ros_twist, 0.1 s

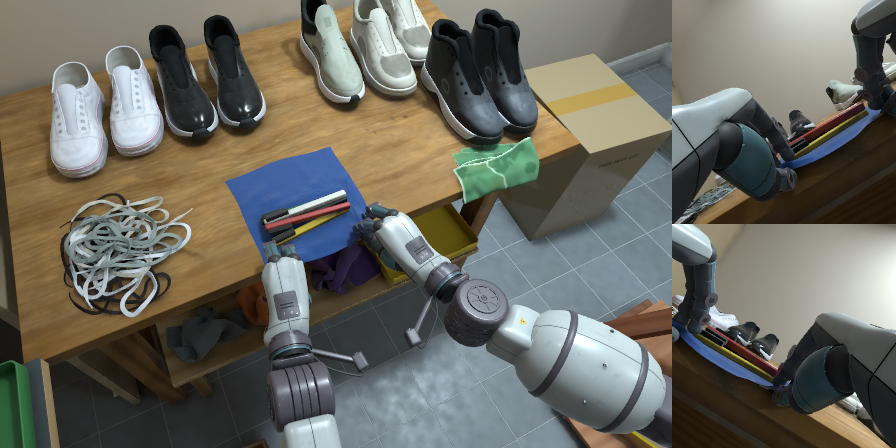R 702 -42 778, 75 13 -65, 64 11 76, 0, tips 22 48 154, 30 67 156, 6 66 155. L 704 124 777, 75 -14 -65, -64 12 -76, 8, tips 21 -41 153, 30 -71 155, 6 -67 155. Base. Camera 310 221 1495, 50 -25 -83, -43 -90 1

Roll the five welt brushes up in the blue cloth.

right_twist: {linear: {x: -0.005, y: -0.003, z: -0.001}, angular: {x: 0.00, y: 0.00, z: 0.00}}
right_gripper: {position: 0.000}
right_thumb: {thumb_x: -0.001, thumb_y: 0.010, thumb_z: -0.006}
right_index: {index_x: 0.000, index_y: 0.000, index_z: 0.000}
right_middle: {middle_x: 0.000, middle_y: 0.000, middle_z: 0.000}
left_twist: {linear: {x: -0.003, y: 0.001, z: -0.006}, angular: {x: 0.00, y: 0.00, z: 0.00}}
left_gripper: {position: 0.000}
left_thumb: {thumb_x: 0.001, thumb_y: -0.012, thumb_z: 0.000}
left_index: {index_x: 0.000, index_y: 0.014, index_z: 0.001}
left_middle: {middle_x: 0.000, middle_y: 0.020, middle_z: 0.000}
cmd_vel: {linear: {x: 0.000, y: 0.000}, angular: {z: 0.00}}
